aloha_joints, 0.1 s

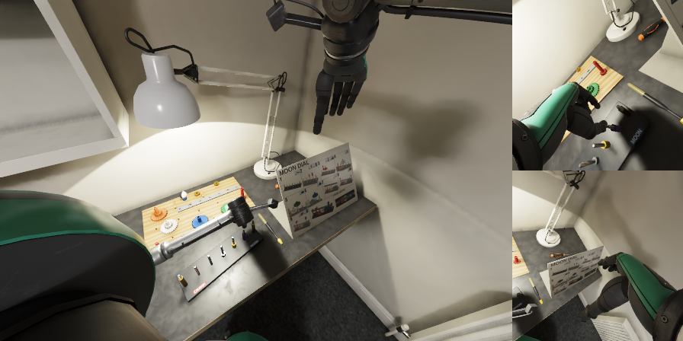R joints 119 9 -88 83 -100 89 -106, 488 85 524, 0 0 -100, 100 0 0, 96, tips 15 -12 123, 21 106 124, 4 106 125, -13 107 122, -28 104 102. L joints 1 37 -23 116 -3 -88 76, 415 283 108, 1 0 -100, -72 -70 -1, 15, tips 15 -26 124, 15 -69 126, 6 -43 74, -10 -40 66, -22 -39 60. Torso joints 342. Base. Camera 94 41 671, 69 38 -62, 47 -88 -2
[0.025, 0.646, -0.401, 2.026, -0.048, -1.539, 1.322, 0.16, 0.015, -0.026, 0.124, 0.015, -0.069, 0.126, 0.006, -0.043, 0.074, -0.010, -0.040, 0.066, -0.022, -0.039, 0.060, 2.071, 0.153, -1.535, 1.446, -1.752, 1.556, -1.851, 1.00, 0.015, -0.012, 0.123, 0.021, 0.106, 0.124, 0.004, 0.106, 0.125, -0.013, 0.107, 0.122, -0.028, 0.104, 0.102, 0.342, 0.000, 0.000, 0.000]

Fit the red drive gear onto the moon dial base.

[0.103, 0.699, -0.356, 1.943, 0.094, -1.419, 1.157, 0.16, 0.015, -0.025, 0.124, 0.015, -0.068, 0.126, 0.006, -0.044, 0.073, -0.010, -0.040, 0.066, -0.021, -0.039, 0.060, 2.070, 0.152, -1.536, 1.445, -1.752, 1.556, -1.852, 1.00, 0.015, -0.012, 0.123, 0.021, 0.106, 0.124, 0.004, 0.106, 0.125, -0.013, 0.107, 0.122, -0.028, 0.104, 0.102, 0.342, 0.000, 0.000, 0.000]
